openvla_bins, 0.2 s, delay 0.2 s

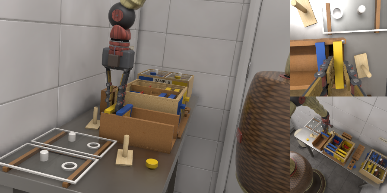R -101 24 914, -11 97 24, -96 -17 23, 20. Base. Camera 349, 11 -97 -24

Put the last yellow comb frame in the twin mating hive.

129 113 125 128 128 128 24 128 128 128
